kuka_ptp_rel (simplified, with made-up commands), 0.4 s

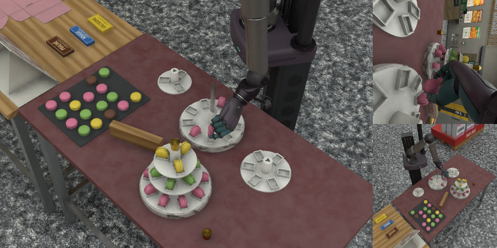R joints -61 46 11 126 48 -55 -74, 318 358 90, 68 -22 -71, 30 95 0, 23, tips 15 20 124, 15 72 125, 6 45 63, -10 42 56, -22 42 51. Torso joints 752. Base. Camera 665 1454 1439, -15 -64 -75, -98 22 1

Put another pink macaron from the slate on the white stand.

PTP_REL {A1 -0.04, A2 0.53, A3 -0.04, A4 -0.06, A5 -0.28, A6 -0.34, A7 0.38}
GRIP(7.8)
